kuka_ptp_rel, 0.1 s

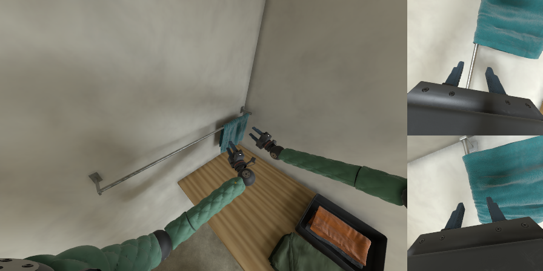R joints 65 48 -92 85 72 32 93, 958 -209 1146, 74 66 17, 11 12 -99, 51. L joints 20 2 -48 98 -78 -75 -22, 782 -49 1147, 89 43 16, 12 13 -99, 51. Torso joints 933. Base. Head 9 37. Camera 154 14 1705, 78 12 -61, 15 -99 0

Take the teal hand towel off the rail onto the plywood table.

SET_base({forward 0.7, left 0.6, turn_left 0.14})
